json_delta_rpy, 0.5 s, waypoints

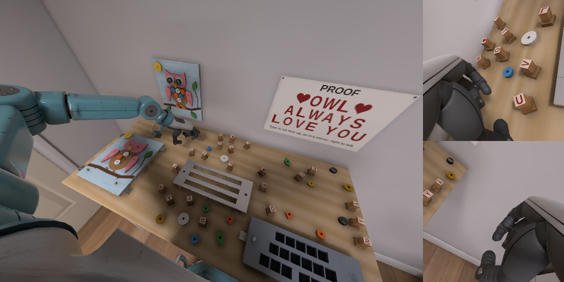R 329 -473 167, 0 0 -100, 99 -17 0, 9, tips 18 29 106, 18 64 108, 7 43 74. L 519 301 65, 0 1 -100, -74 67 1, 27, tips 16 -18 107, 16 -76 108, 6 -43 74. Base. Head 23 46. Camera 160 31 520, 64 27 -72, 39 -92 0

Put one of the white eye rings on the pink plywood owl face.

{"right": {"position": {"x": 0.3, "y": -0.4, "z": 0.0}, "thumb": {"thumb_x": -0.1, "thumb_y": 0.1, "thumb_z": -0.1}, "index": {"index_x": 0.7, "index_y": 0.4, "index_z": 0.5}, "middle": {"middle_x": 0.0, "middle_y": 0.0, "middle_z": 0.2}}, "left": {"position": {"x": 22.6, "y": -167.3, "z": -11.7}, "rotation": {"roll": -0.3, "pitch": 0.1, "yaw": -13.5}, "thumb": {"thumb_x": -0.1, "thumb_y": -0.5, "thumb_z": 0.0}, "index": {"index_x": -0.3, "index_y": -0.1, "index_z": 0.0}, "middle": {"middle_x": 0.0, "middle_y": 0.0, "middle_z": 0.1}}, "base": {"forward": 0.0, "left": 0.2, "turn_left": 0.0}, "head": {"pan": -0.1, "tilt": 0.0}}
